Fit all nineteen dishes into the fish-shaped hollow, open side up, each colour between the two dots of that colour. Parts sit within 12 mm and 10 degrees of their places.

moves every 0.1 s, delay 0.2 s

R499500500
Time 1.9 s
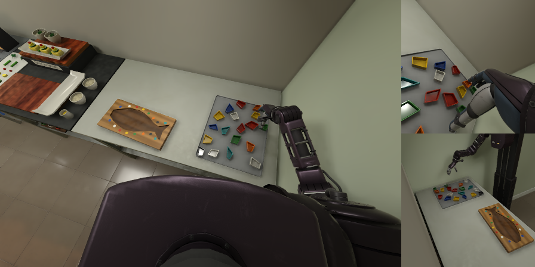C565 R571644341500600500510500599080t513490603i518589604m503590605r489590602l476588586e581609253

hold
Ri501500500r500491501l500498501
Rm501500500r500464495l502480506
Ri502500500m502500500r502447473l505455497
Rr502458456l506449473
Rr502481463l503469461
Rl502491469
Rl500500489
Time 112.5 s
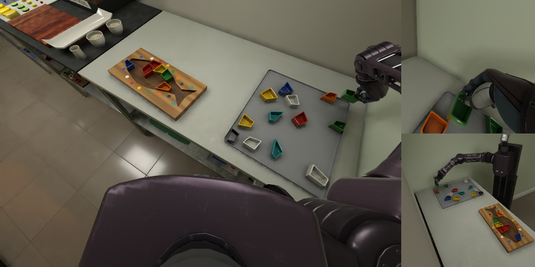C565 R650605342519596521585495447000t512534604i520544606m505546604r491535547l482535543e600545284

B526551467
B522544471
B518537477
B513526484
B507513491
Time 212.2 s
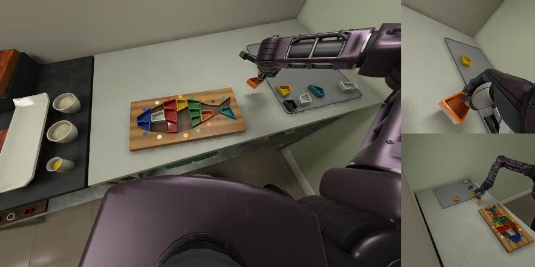C565 R552603361502600504571496570000t513533604i520544605m505545605r492536547l482535543e578530303

R444500472498517501500e435473518
R445500472499517501500e431476513
R447502473499517501500e433482508
R451503475499516501500e440492505
R458506479499514501500e458504505
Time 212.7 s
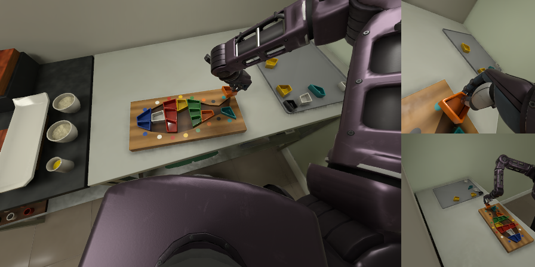C565 R525604347501600503589498546000t513533604i520544605m505545605r492536547l482535543e547517311

R467507484500511501500
R478509489500507500500
R486509493500505500500
R493506496
R497502498
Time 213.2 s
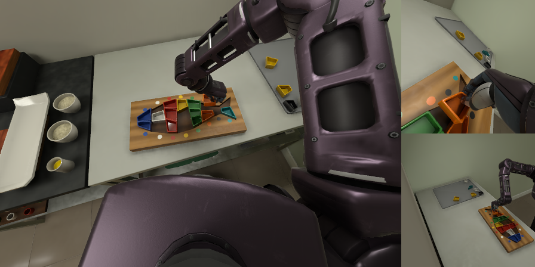C565 R508607339501600502596498528000t513533604i520544605m505545605r492536547l482535543e532521313

hold
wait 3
R500500500
R501500500
hold
hold
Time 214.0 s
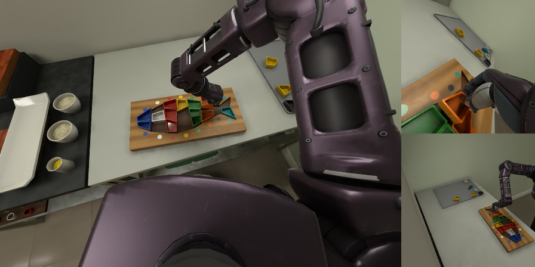C565 R507609339501600502596499527000t513533604i520544605m505545605r492536547l482535543e531522314

hold
R499506499t501513495m499493496
R499513499501501499500
R499515499
R499513499
R499510499
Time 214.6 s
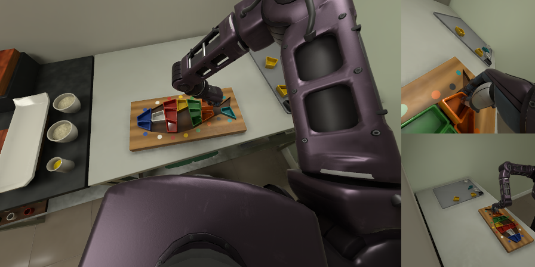C565 R507613339502600503597498526000t512533604i520544605m504545604r492536547l482535543e530525315

R499508498
R499506498
R499504498
hold
R499501499
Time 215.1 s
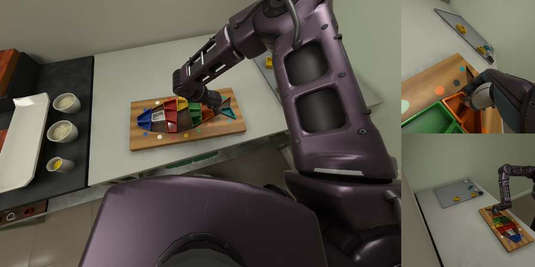C565 R507617338502600503597498526000t512533604i520544605m504545604r492536547l482535543e529528315

Rm501494497
hold
hold
Rt501506498i499497499m499497499
Rt499500500i500500501m499500500
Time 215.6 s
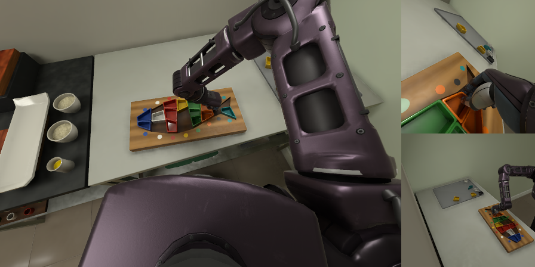C565 R507617338502600503597498526000t512533604i520544605m506545604r492536547l482535543e529528315

Rt500498500i500502500m499502500
Rt500496500i500504500m500504500
Rt500494500i500508499m500507500r500500501l500500501
Rt500494500i500509498m500505500r500498505l500499503
Rt500497500i501508498r500499504
Ri500503500l501498503
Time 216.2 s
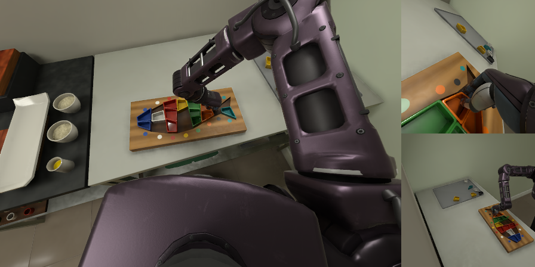C565 R507617338502600503597498526009t512528604i520548606m505551605r492536547l481535544e529528315

R499495499m501501501r500500502l501499503
R499487499l501499502
R501482500500499501500i500499500r500500502
R505482502499496502500l500500502
R511484505498492504500r500500502l500500501
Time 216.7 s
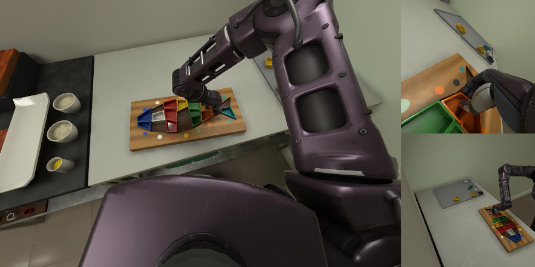C565 R507614338502600503596498526014t512526604i520553606m506553606r492534552l482532548e530525315

R519485510498489505500l500500501
R529487514498486506500e538483492
R537489518497483506500r500500501e550489490
R542493518497481506500
R545497517497481505500
